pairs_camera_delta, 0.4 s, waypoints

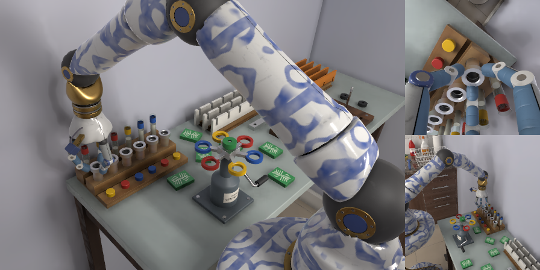R -252 70 866, -5 81 59, -78 -40 49, 27, tips 0 -21 147, 19 12 147, -19 11 147. Base. Camera 653, 5 -81 -58

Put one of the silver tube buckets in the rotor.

position x=+1 y=-14 z=-10 grip=-17 thumb thumb_x=+0 thumb_y=+12 thumb_z=-6 index index_x=-14 index_y=-9 index_z=-8 middle middle_x=+13 middle_y=-7 middle_z=-7 | base forward=+0 left=+0 turn_left=+0.0
